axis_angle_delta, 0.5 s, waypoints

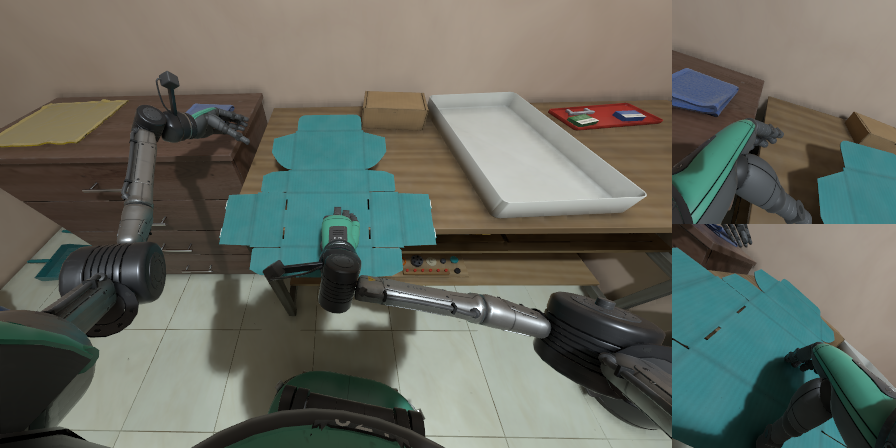R 440 80 825, 36 6 -93, 92 14 37, 96, tips 15 -12 123, 21 106 124, 4 107 125, -13 107 122, -28 104 102. L 704 379 941, 36 -76 -55, -90 -43 1, 96, tips 15 12 123, 21 -106 124, 4 -106 125, -13 -107 122, -28 -104 102. Base. Head 9 43. Camera 145 14 1266, 61 12 -78, 16 -99 -2

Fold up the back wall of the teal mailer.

right position: -0.2 0.0 -0.8; rotation: 0.16 -0.99 0.00 11.7; thumb: 0.0 0.0 0.0; index: 0.0 0.0 0.0; middle: 0.0 -0.1 0.0; ring: 0.0 0.0 0.0; little: 0.0 0.0 0.0
left position: 2.6 -3.6 -1.0; thumb: 0.0 0.0 0.0; index: 0.0 0.0 0.0; middle: 0.0 0.1 0.0
base: 0.0 0.1 0.0
